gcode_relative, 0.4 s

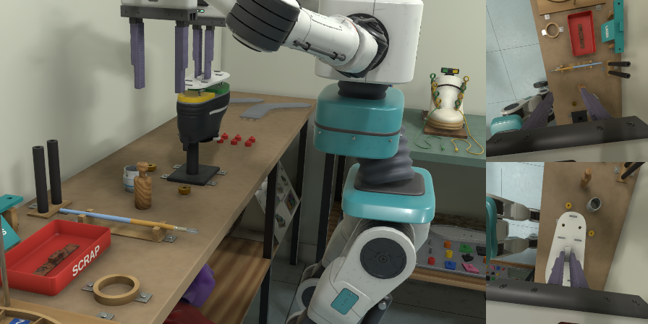R 431 15 255, 0 0 -100, 100 1 0, 13. L 392 362 291, 0 0 -100, 100 -1 0, 70. Base. Camera -19 1282 485, 24 -91 -32, -96 -27 4

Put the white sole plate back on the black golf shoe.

T1 G91 G1 X0.9 Y0.2 Z-8.2 A0.0 B0.0 C0.0 S0.0
